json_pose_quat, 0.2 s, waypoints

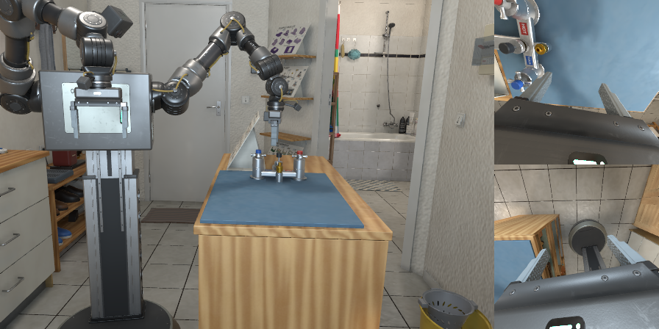R 452 61 1143, 0 0 -100, 0 -100 0, 110. L 71 642 1063, 0 0 -100, 95 -32 0, 90. Base. Camera 1538 242 1292, -96 19 -21, 19 98 3
{"right": {"position": [0.452, 0.061, 1.143], "rotation": [0.000, 1.000, 0.000, -0.001], "gripper": 0.110}, "left": {"position": [0.071, 0.642, 1.063], "rotation": [0.002, -0.813, -0.583, -0.001], "gripper": 0.090}, "base": [0.000, 0.000, 0.000]}

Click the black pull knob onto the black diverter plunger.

{"right": {"position": [0.453, 0.061, 1.144]}, "left": {"position": [0.077, 0.635, 1.071], "rotation": [-0.001, -0.810, -0.586, 0.003]}, "base": [0.000, 0.000, -0.001]}
